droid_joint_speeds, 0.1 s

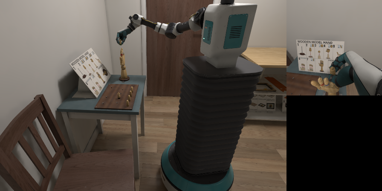R joints 32 63 68 84 -67 15, 524 -584 1041, 25 56 -79, 92 -40 0, 11, tips 15 32 124, 24 57 125, 6 59 125, -10 42 56, -22 42 51. Torso joints 357. Base. Camera 537 874 1366, -11 -86 -50, -99 14 -2

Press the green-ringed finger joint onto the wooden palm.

[-0.28, 0.08, 0.15, 0.12, 0.22, 0.02, 1.00, 0.000, 0.000, 0.000, 0.000, 0.000, 0.000, 0.000, 0.000, 0.000, 0.000, 0.000, 0.000, 0.000, 0.000, 0.000, 0.000, 0.000, 0.000, 0.00]
